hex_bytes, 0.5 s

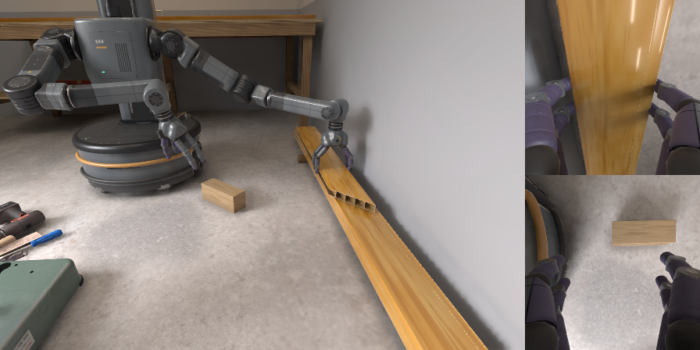R -317 418 1083, 20 95 23, 76 -1 -65, 151, tips 22 -88 176, 22 88 176, -22 88 176, -22 -88 176. L 305 518 1195, 0 100 0, -100 0 -4, 121, tips 22 71 177, 22 -70 177, -22 -70 176, -22 69 176. Camera 635, -1 42 91, 100 1 0

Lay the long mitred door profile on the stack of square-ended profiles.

7FF8008008008008000008008008008008008008008008008008008007F07578057FB8017BA4BC800800800800800800800800800800800800
